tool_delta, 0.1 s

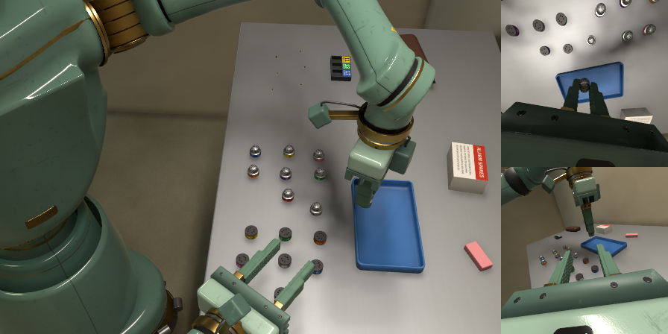R 49 644 407, 63 1 78, 78 1 -63, 45. L 167 644 524, -1 100 0, 48 1 88, 19. Camera 738, 0 75 67, 100 0 0

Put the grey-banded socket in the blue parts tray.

R500500501500500500500 L486534521499500499481
